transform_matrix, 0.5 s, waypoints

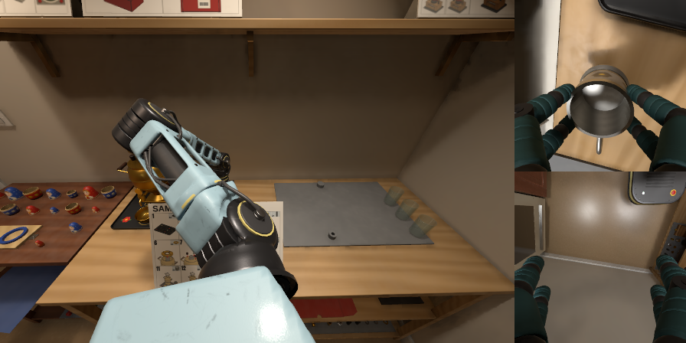R 329 -477 1209, 0 0 -100, 0 100 0, 112, tips 19 -66 131, 19 66 131, -19 66 131, -19 -66 131. L 41 617 899, 1 -12 -99, -2 99 -12, 50, tips 18 33 131, 19 -33 131, -19 -32 131, -19 33 131. Base. Head 78 36. Camera 68 86 1458, 17 79 -59, 98 -21 0
right matrix: -1.000 0.001 -0.001 0.329 0.001 1.000 0.001 -0.477 0.001 0.001 -1.000 1.209; gripper: 0.112; thumb: 0.019 -0.066 0.131; index: 0.019 0.066 0.131; middle: -0.019 0.066 0.131; ring: -0.019 -0.066 0.131
left matrix: -1.000 -0.022 0.010 0.041 -0.023 0.992 -0.123 0.617 -0.007 -0.123 -0.992 0.899; gripper: 0.050; thumb: 0.018 0.033 0.131; index: 0.019 -0.033 0.131; middle: -0.019 -0.032 0.131; ring: -0.019 0.033 0.131
base: 0.000 0.000 0.000
head: 1.362 0.625

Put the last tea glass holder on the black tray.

right matrix: -1.000 0.001 0.000 0.329 0.001 1.000 0.001 -0.478 0.000 0.001 -1.000 1.209
left matrix: -1.000 0.024 0.004 0.008 0.023 0.992 -0.124 0.625 -0.006 -0.124 -0.992 0.908; gripper: 0.035; thumb: 0.019 0.018 0.128; index: 0.021 -0.010 0.125; middle: -0.017 -0.010 0.125; ring: -0.017 0.009 0.125
